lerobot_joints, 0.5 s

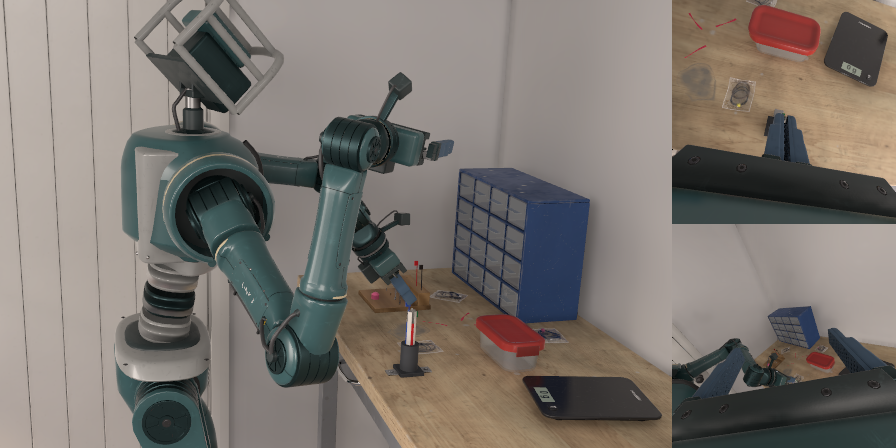R joints 24 56 52 117 -62 88 2, 320 -362 1401, 67 74 -7, 73 -67 -15, 110. L joints 84 0 -95 102 -133 95 102, 438 -86 1042, 60 -1 -80, -1 -100 0, 3. Torso joints 486. Base. Camera -115 -1514 1576, 26 93 -25, 96 -26 3
{"right_j1.pos": 24.4, "right_j2.pos": 56.0, "right_j3.pos": 51.8, "right_j4.pos": 117.5, "right_j5.pos": -62.4, "right_j6.pos": 88.4, "right_j7.pos": 2.0, "right_grip.pos": 100, "left_j1.pos": 84.1, "left_j2.pos": 0.4, "left_j3.pos": -94.6, "left_j4.pos": 102.5, "left_j5.pos": -133.0, "left_j6.pos": 94.6, "left_j7.pos": 101.6, "left_grip.pos": 3, "t1.pos": 486.1, "forward.pos": 0.0, "left.pos": 0.0, "turn_left.pos": 0.0}

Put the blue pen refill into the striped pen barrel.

{"right_j1.pos": 24.4, "right_j2.pos": 56.0, "right_j3.pos": 51.8, "right_j4.pos": 117.5, "right_j5.pos": -62.4, "right_j6.pos": 88.4, "right_j7.pos": 2.0, "right_grip.pos": 100, "left_j1.pos": 83.7, "left_j2.pos": 0.8, "left_j3.pos": -95.1, "left_j4.pos": 102.7, "left_j5.pos": -133.5, "left_j6.pos": 93.9, "left_j7.pos": 101.3, "left_grip.pos": 0, "t1.pos": 486.1, "forward.pos": -0.1, "left.pos": 0.2, "turn_left.pos": 0.0}
